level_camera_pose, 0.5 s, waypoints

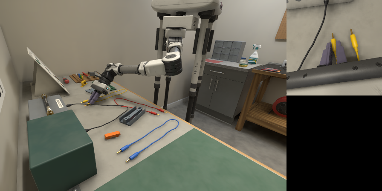R -282 356 707, -46 71 -54, -76 0 65, 11. Base. Camera 372, 1 40 92, 100 -3 0
R429589427454571446424500565011 B500500500

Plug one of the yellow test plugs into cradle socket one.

R436578432452571448427500568000
